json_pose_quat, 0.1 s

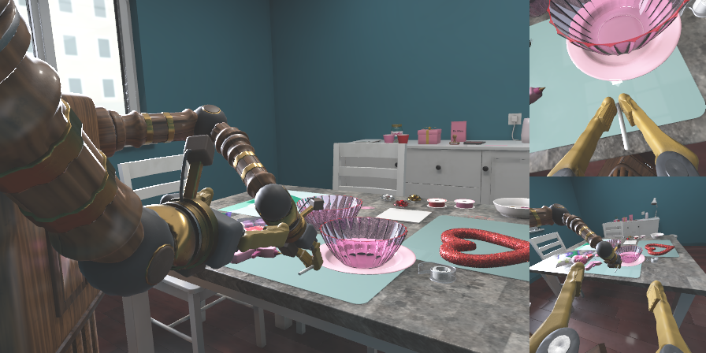R 373 -92 1021, 44 89 -14, 81 -46 -36, 98. L 535 270 810, 44 43 -79, 70 -71 0, 6. Camera 368 -593 1152, 8 98 -16, 99 -9 -5
{"right": {"position": [0.373, -0.092, 1.021], "rotation": [0.443, -0.705, -0.270, -0.484], "gripper": 0.098}, "left": {"position": [0.535, 0.270, 0.810], "rotation": [0.121, -0.875, -0.358, -0.303], "gripper": 0.006}}

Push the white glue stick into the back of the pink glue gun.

{"right": {"position": [0.392, -0.070, 1.007], "rotation": [0.453, -0.735, -0.233, -0.447], "gripper": 0.058}, "left": {"position": [0.542, 0.253, 0.841], "rotation": [0.067, -0.881, -0.359, -0.302], "gripper": 0.007}}
